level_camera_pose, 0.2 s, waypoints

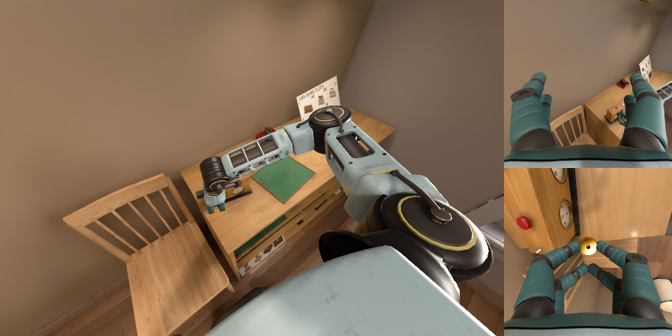R -143 547 315, -21 96 17, 38 24 -89, 18, tips 19 -16 131, 19 18 131, -19 7 128, -19 -6 128. L -375 113 132, 7 14 99, 100 1 -7, 112, tips 19 66 131, 19 -66 131, -19 -66 131, -19 66 131. Base. Head -33 48. Camera 674, 0 75 66, 100 0 0
R464637329479596517538524411018t500500500i500500500m500500500r500500500 L406528283507514599600501493112t500500500i500500500m500500500r500500500 B500500500 E500500

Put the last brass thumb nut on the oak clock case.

R455630340483598514539520410003t500509497i500486496m500496498r500504498
